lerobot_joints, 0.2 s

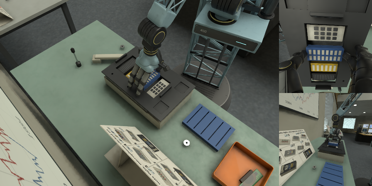R joints 7 23 -12 120 5 36 -8, 584 -180 126, 1 -4 -100, 97 -26 2, 113, tips 0 -71 176, 30 100 175, 0 65 178, -30 94 176. Torso joints 481. Base. Camera 1115 102 899, -46 -30 -84, -50 87 -3
{"j1.pos": 7.4, "j2.pos": 23.4, "j3.pos": -12.4, "j4.pos": 119.7, "j5.pos": 4.8, "j6.pos": 36.3, "j7.pos": -7.7, "grip.pos": 74, "thumb_x.pos": 0.0, "thumb_y.pos": -70.6, "thumb_z.pos": 176.1, "index_x.pos": 30.3, "index_y.pos": 99.6, "index_z.pos": 174.7, "middle_x.pos": 0.0, "middle_y.pos": 65.4, "middle_z.pos": 178.2, "ring_x.pos": -30.3, "ring_y.pos": 94.1, "ring_z.pos": 175.9, "t1.pos": 481.0, "forward.pos": 0.0, "left.pos": 0.0, "turn_left.pos": 0.0}

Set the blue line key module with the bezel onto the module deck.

{"j1.pos": 7.5, "j2.pos": 23.7, "j3.pos": -12.3, "j4.pos": 119.9, "j5.pos": 4.9, "j6.pos": 35.8, "j7.pos": -7.7, "grip.pos": 64, "thumb_x.pos": 0.0, "thumb_y.pos": -32.1, "thumb_z.pos": 174.3, "index_x.pos": 30.3, "index_y.pos": 99.3, "index_z.pos": 174.8, "middle_x.pos": 0.0, "middle_y.pos": 7.3, "middle_z.pos": 167.2, "ring_x.pos": -30.3, "ring_y.pos": 94.2, "ring_z.pos": 175.9, "t1.pos": 481.2, "forward.pos": 0.0, "left.pos": 0.0, "turn_left.pos": 0.0}
